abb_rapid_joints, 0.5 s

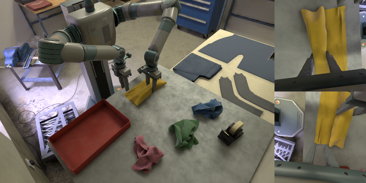R joints 117 29 -121 128 -86 63 3, 486 -121 79, 9 0 -100, 100 -2 9, 31. L joints 110 13 -124 100 -73 59 -15, 577 25 28, 0 -1 -100, -100 2 0, 43. Torso joints 659. Base. Camera 1134 -585 887, -51 45 -73, 70 71 -5
T_ROB_R: MoveAbsJ [117.2,29.1,-120.9,127.6,-86.2,62.9,3.5], vmax, fine, tool0;
T_ROB_R: g_MoveTo 31.0;
T_ROB_L: MoveAbsJ [109.9,12.9,-123.5,99.8,-73.0,59.0,-14.9], vmax, fine, tool0;
T_ROB_L: g_MoveTo 42.5;
Set_torso [659.0];
Set_base [0.0,0.0,0.0];

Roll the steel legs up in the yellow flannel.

T_ROB_L: MoveAbsJ [110.2,12.5,-123.8,100.0,-73.5,59.0,-14.2], vmax, fine, tool0;
T_ROB_L: g_MoveTo 53.5;
Set_base [0.2,0.0,0.0];
